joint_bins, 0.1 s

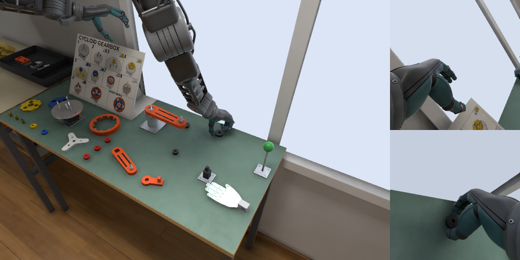R joints 9 17 -43 36 -43 -25 111, 392 -334 822, 0 -1 -100, 89 -46 0, 48, tips 15 16 124, 24 79 125, 7 79 125, -10 41 66. L joints -32 39 -29 123 -40 -10 56, 328 99 1172, 45 -31 -84, -69 47 -55, 65, tips 15 -7 125, 21 -86 126, 4 -87 125, -12 -88 122. Torso joints 754. Base. Camera -359 -709 1555, 63 42 -66, 55 -83 0

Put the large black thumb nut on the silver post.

129 126 128 124 128 129 127 113 128 132 128 128 127 128 128 128 128 128 128 127 128 128 128 128 128 128 128 172 128 128 128 128 128 128 128 128 128 128 128 128 128 128 128 128
